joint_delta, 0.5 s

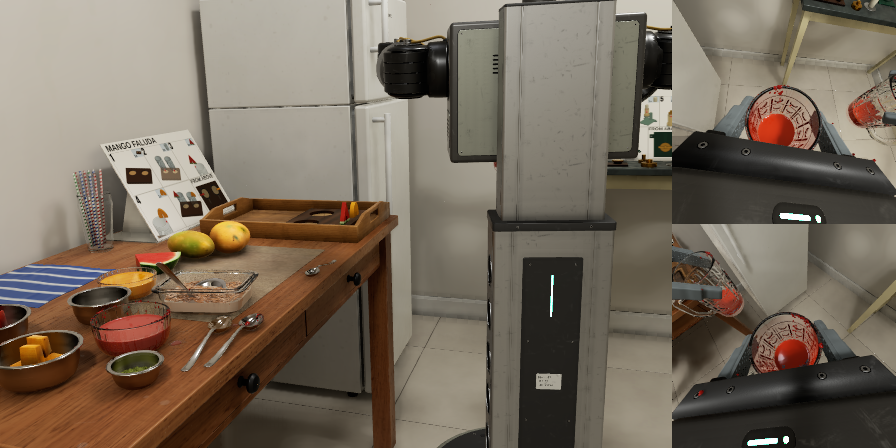R joints 100 57 -108 119 -29 -9 -83, 569 -202 978, 50 58 -64, 76 -65 0, 80. L joints 95 11 -95 114 -72 -46 -16, 575 -9 977, 70 -30 -64, -39 -92 0, 81. Torso joints 693. Base. Camera -1307 223 1178, 96 14 -23, 14 -99 -4

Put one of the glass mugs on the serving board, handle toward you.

R500499500501499498502490 L501501500502499500502490 B525503658
